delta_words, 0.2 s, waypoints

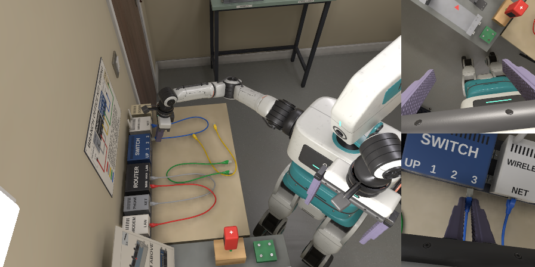R -237 1126 849, -28 96 -5, -19 0 98, 12. L 286 698 283, 0 100 0, -73 0 69, 128. Base. Camera 2075, -3 79 61, 100 4 0

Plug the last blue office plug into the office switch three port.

R left 4 down 4 tipaway 0 close 12 L right 0 B500500500
